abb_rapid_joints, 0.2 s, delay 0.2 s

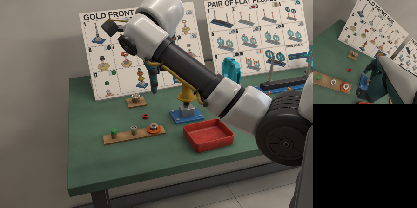R joints 23 1 97 -30 -96 46, 503 -319 146, 1 0 -100, 56 -83 1, 29, tips 15 16 124, 15 77 125, 6 44 74, -10 41 64, -21 39 59. Torso joints 457. Base. Camera 164 245 458, 44 -75 -50, -87 -49 -4
MoveAbsJ [23.2,0.6,96.7,-29.7,-95.7,46.5], vmax, fine, tool0;
g_MoveTo 29.0;
Set_thumb [15.1,16.3,124.1];
Set_index [15.1,76.9,125.0];
Set_middle [6.0,43.7,73.6];
Set_ring [-9.5,41.0,63.8];
Set_little [-21.3,39.4,59.4];
Set_torso [456.6];
Set_base [0.0,0.0,0.0];

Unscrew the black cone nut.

MoveAbsJ [28.3,11.1,99.7,-26.1,-110.9,54.5], vmax, fine, tool0;
g_MoveTo 29.1;
Set_thumb [15.2,15.8,124.2];
Set_index [15.1,76.5,125.1];
Set_middle [6.0,43.6,74.5];
Set_ring [-9.5,39.9,65.7];
Set_little [-21.2,39.6,59.1];
